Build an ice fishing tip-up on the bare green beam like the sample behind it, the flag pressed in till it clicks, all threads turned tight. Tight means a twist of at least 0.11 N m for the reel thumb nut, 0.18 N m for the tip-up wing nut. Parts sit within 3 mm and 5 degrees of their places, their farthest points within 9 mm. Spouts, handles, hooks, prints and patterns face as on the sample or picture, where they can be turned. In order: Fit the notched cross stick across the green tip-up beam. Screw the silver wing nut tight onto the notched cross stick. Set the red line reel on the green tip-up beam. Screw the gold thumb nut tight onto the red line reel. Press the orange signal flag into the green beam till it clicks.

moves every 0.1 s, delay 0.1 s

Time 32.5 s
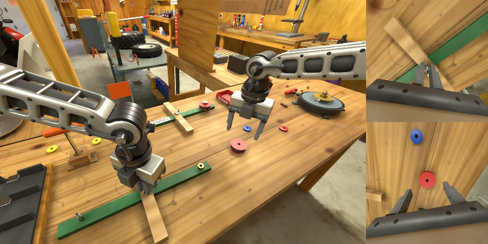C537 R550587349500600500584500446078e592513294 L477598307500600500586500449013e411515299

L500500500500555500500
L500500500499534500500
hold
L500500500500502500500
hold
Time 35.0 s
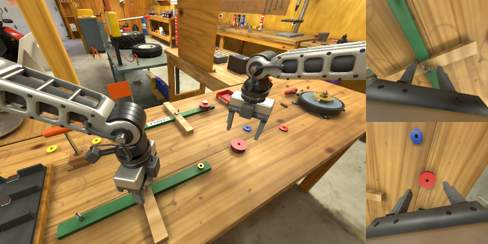C537 R550587349500600500584500446078e592513294 L477598307500600500507500600050e413511298

L500500500500441500500e504495500
L500500500500442500500
L500500500500442500500
L500500500500442501500e504495500
L500500500500442500500
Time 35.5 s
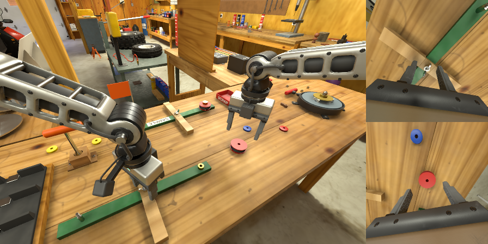C537 R550587349500600500584500446078e592513294 L477598307500600500414500551050e414509298

L500500500500441500500e505492498
L499500500500441500500
L500500500500442501500
L500500500500442501500
L501500500500442500500e506491499
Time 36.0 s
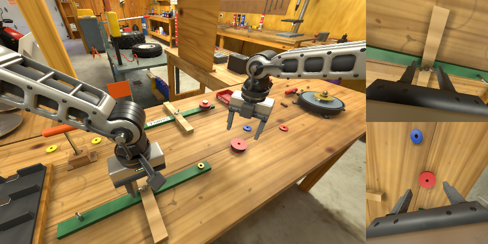C537 R550586349500600500584500446078e592513294 L477598307500600500416500446050e416505297

L500500500500446500460
L500500500500466500460
L500500500500488500460
L500500500500498500482
L499500500500504500500
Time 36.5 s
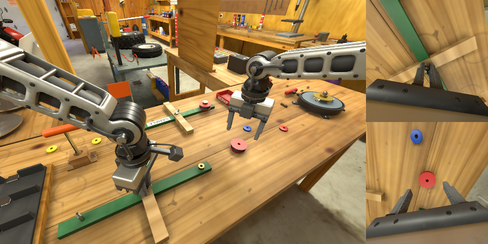C537 R550587349500600500584500446078e592513294 L477598307500600500475500403013e418502297

L500500500500525500500
L500500500500547500500
L500500500500556500500
L500500500500558500500e497505501
L500500500500559500500
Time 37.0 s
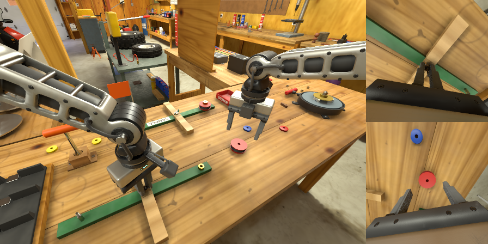C537 R550587349500600500584500446078e592513294 L477598307500600500426500433013e416505297

L500500500500559500500
L500500500500558500500
L500500500500558500500e498504501
L500500500500558500500
L500500500500558500500
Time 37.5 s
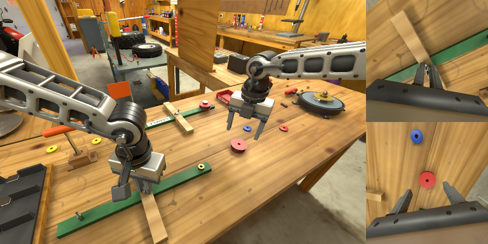C537 R550587349500600500584500446078e592513294 L477598307500600500407500536013e414508298

L500500500500559500500
L500500500500559500500e498503500
L500500500500558500500
L500500500500558500500
L500500500500559500500e498504500
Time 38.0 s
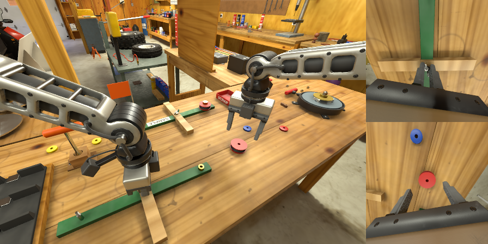C537 R550587349500600500584500446078e592513294 L477598307500600500490500599013e413511298

L500500500500559500500
L500500500500558500500
L500500500499558500500e499503501
L500500500500559500500
L500500500500559500500
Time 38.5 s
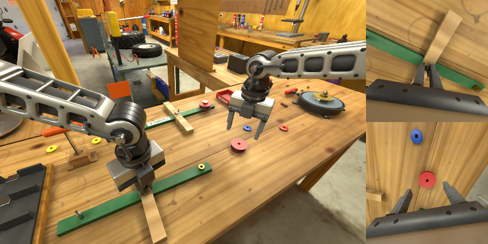C537 R550586349500600500584500446078e592513294 L477598307500600500584500554013e412513299

L500500500500558500500e500502500
L500500500500558500500
L501500500500559500500
L501500500500559500500e500503501
L500500500500558500500
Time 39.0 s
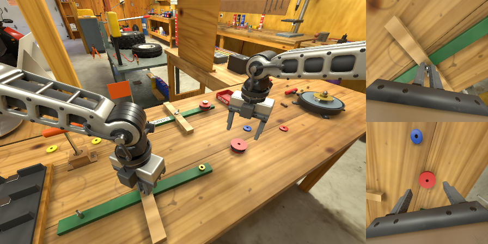C537 R550587349500600500584500446078e592513294 L477598307500600500586500449013e411515299

L500500500500554500500
L500500500500534500500
L500500500500512500500
hold
hold
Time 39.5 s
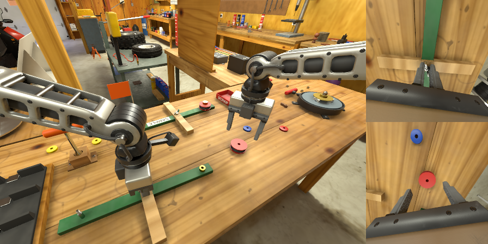C537 R550587349500600500584500446078e592513294 L477599307500600500529500404013e410517299

L500500500500500500537
hold
hold
hold
L500500500500487500500e503497500
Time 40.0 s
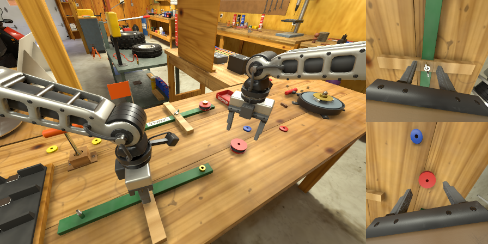C537 R550587349500600500584500446078e592513294 L477599307500600500529500404050e410517299

L500500500500463500500
L500500500500447500500e502496500
L500500500500442500500
L500500500500442500500
L500500500500442500500e501495499
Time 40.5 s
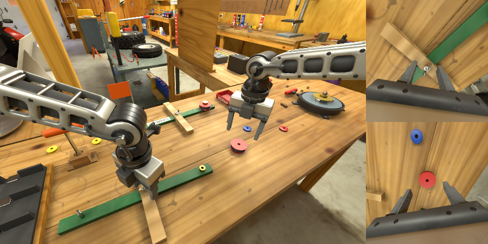C537 R550587349500600500584500446078e592513294 L477599307500600500589500454050e411515299

L500500500500442500500
L500500500500442500500
L500500500500441500500e501496500
L500500500500441500500
L500499500500442500500
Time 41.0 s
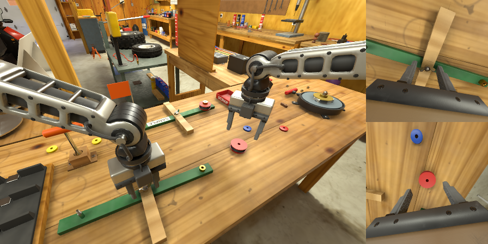C537 R550587349500600500584500446078e592513294 L477599307500600500574500567050e412513299

L500500500500442500500e502495499
L500500500500442500500
L500500500500442500500
L500500500500441500500e502494499
L500500500500441500500
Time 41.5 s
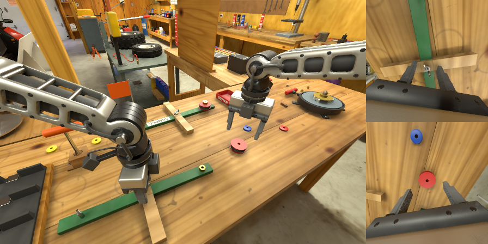C537 R550586349500600500584500446078e592513294 L477598307500600500484500599050e413511298

L500499500500442500500
L500500500500442500500
L500500500500442501500e505492500
L500500500500442501500
L500500500500441500500
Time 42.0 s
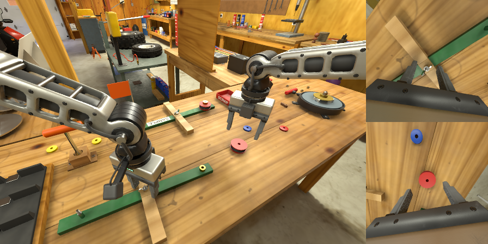C537 R550587349500600500584500446078e592513294 L477598307500600500405500531050e414508298

L500500500500441500500e504493499
L500499500500442500500
L501499500500442500500
L500500500500442501500
L500500500500442501500e507492499
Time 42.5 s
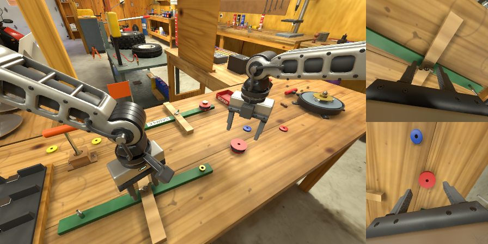C537 R550587349500600500584500446078e592513294 L477598307500600500430500428050e416505298

L500500500500455500460
L499500499500478500460
L500500500500494500460
L501500500500500500481
hold
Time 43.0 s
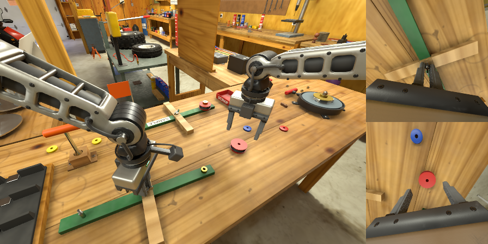C537 R550587349500600500584500446078e592513294 L477598307500600500476500403013e418502297

L500500500
L500500500500513500500
L500500500500537500500
L500500500500553500500e496506501
L500500500500557500500
L500500500500558500500
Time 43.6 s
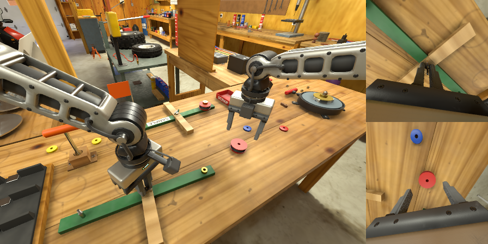C537 R550587349500600500584500446078e592513294 L477598307500600500426500432013e416505298

L499500500500559500500e496506501
L500500500499559500500
L500500500499559500500
L500500500500558500500e497505500
L500500500500558500500
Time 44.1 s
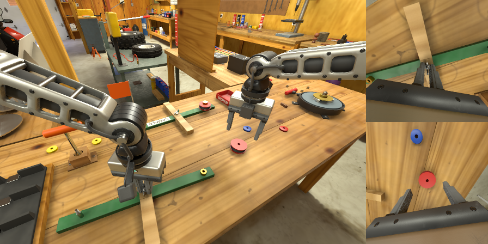C537 R550587349500600500584500446078e592513294 L477598307500600500403500525013e414508298

L500500500500559500500
L499500500500559500500e497504500
L500500500500558500500
L500501500499558500500
L500501500499559500500e498504501
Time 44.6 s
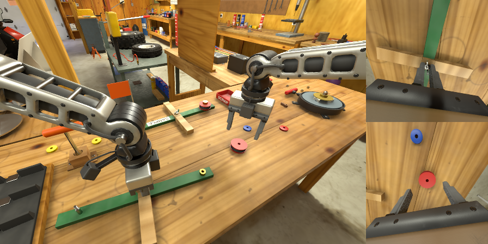C537 R550586349500600500584500446078e592513294 L477598307500600500479500598013e413511298

L500501501500559499500
L500501501500558500500
L500501500500558500500e498502500
L500501500500559500500
L501501500500559500500
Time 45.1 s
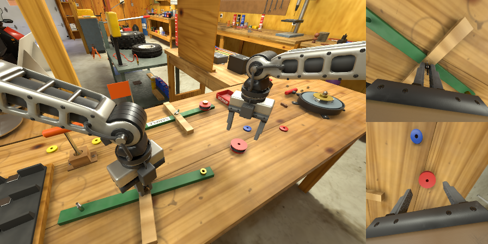C537 R550587349500600500584500446078e592513294 L477598306500600500578500563013e412513299

L500501500499558500500e499503501
L500501500499558500500
L501501500500559500500
L501501500500559500500e498502500
L500501500500559500500
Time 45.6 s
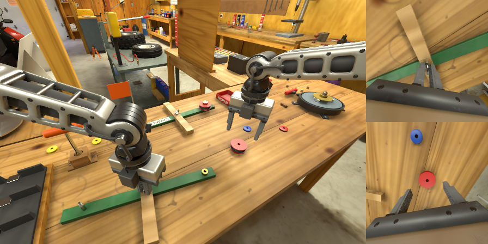C537 R550587349500600500584500446078e592513294 L477599307500600500591500458013e411515299

L500501500499559500500
L500501500499545500500
L501501499500521500500
L501501499500506500500
hold
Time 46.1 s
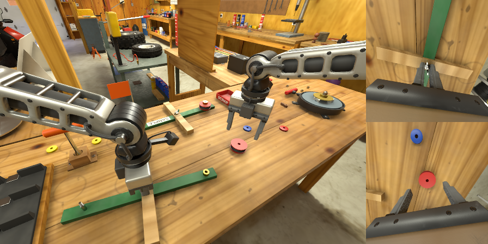C537 R550587349500600500584500446078e592513294 L477598307500600500529500404013e410517299

hold
L500501500500499500537
hold
hold
hold
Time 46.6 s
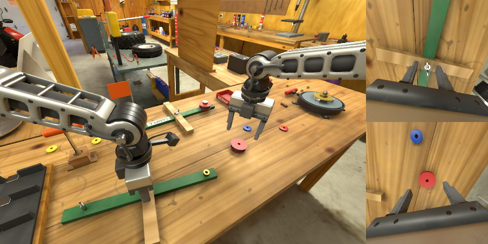C537 R550587349500600500584500446078e592513294 L477598307500600500528500404050e410517299

L500500499500487500500e502496500
L500500500500463500500
L500500500500447500500
L500500500500443500500e500495499
L500499500500442500500
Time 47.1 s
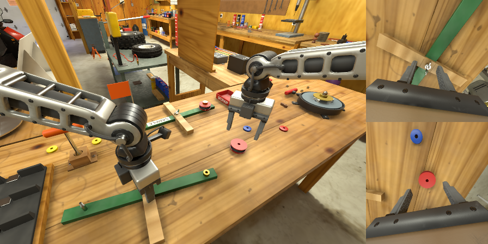C537 R550587349500600500584500446078e592513294 L477599306500600500576500435050e411515299

L500499501500441500500
L500500500500441500500e501496500
L500500500500442500500
L500500500500442500500
L500500500500442500500e502496499
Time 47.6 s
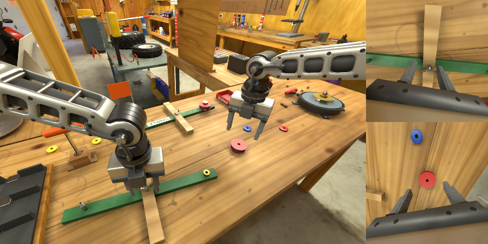C537 R550587349500600500584500446078e592513294 L477599307500600500592500539050e411514299

L500500500500442500500
L500499500500441500500
L500500500500441500500e503495500
L500500500500442500500
L500499500500442500500
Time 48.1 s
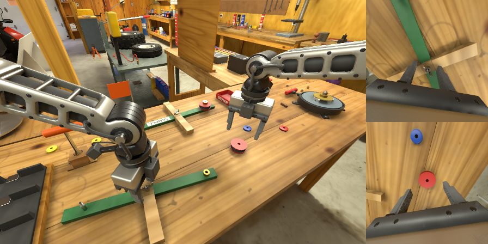C537 R550587349500600500584500446078e592513294 L477598307500600500517500598050e412512298

L500500500500442501500e502493499
L500500500500442501500
L501500500500441500500
L500500500500441500500e503494499
L499500500500442500500
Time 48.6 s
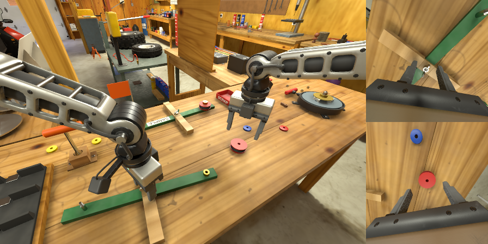C537 R550587349500600500584500446078e592513294 L477598307500600500420500560050e414509298

L500499500500442500500
L500499500500442501500
L500500500500442501500e507492500
L500500500500441500500
L500500500500441500500
